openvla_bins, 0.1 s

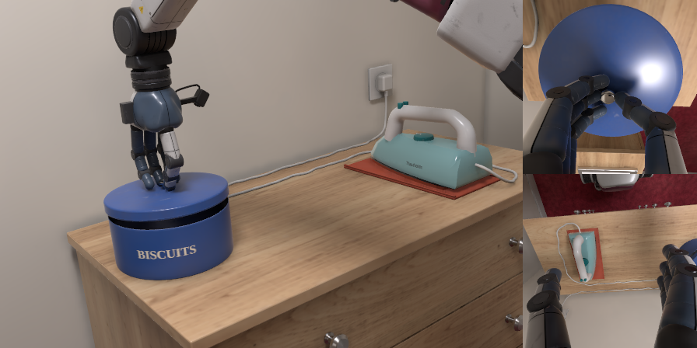R 284 -302 965, 8 95 31, -81 25 -53, 126, tips 0 -75 145, 23 74 147, 0 74 147, -23 74 147. L -154 7 957, 8 95 31, 55 22 -80, 16, tips 0 15 144, 23 -10 145, 0 -19 147, -23 -10 145. Camera 426, -8 -95 -31

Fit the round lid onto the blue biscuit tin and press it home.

128 128 128 128 128 128 255 128 128 128 128 128 128 128 128 128 128 128 128 128 128 128 128 128 128 4 128 128 128 128 128 128 128 128 128 128 128 128
